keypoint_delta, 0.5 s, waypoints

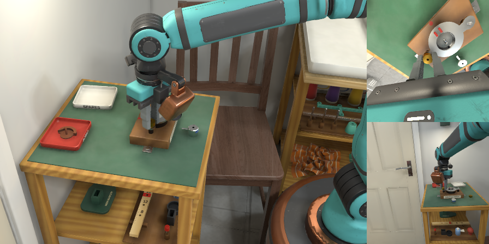R -60 617 806, 0 100 0, 65 0 76, 21. Camera 1523, 2 61 79, 100 -3 0

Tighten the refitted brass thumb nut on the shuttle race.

R499500500508501537494500464
